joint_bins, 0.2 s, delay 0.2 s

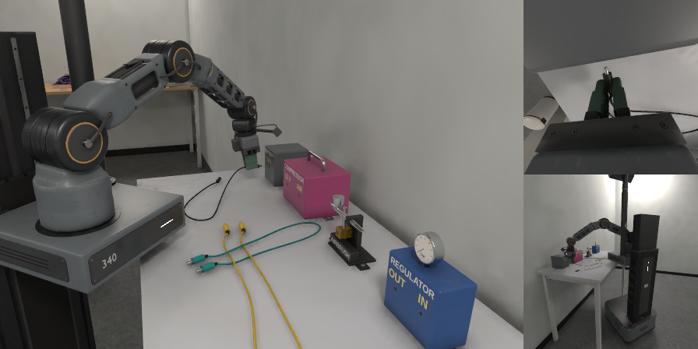R joints -83 60 63 -7 51 46, 152 603 65, 11 10 -99, 66 -75 0, 11. Torso joints 514. Base. Camera 710 -530 469, -39 86 -33, 91 42 0

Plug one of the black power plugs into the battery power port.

131 133 119 129 132 125 0 128 128 128 128
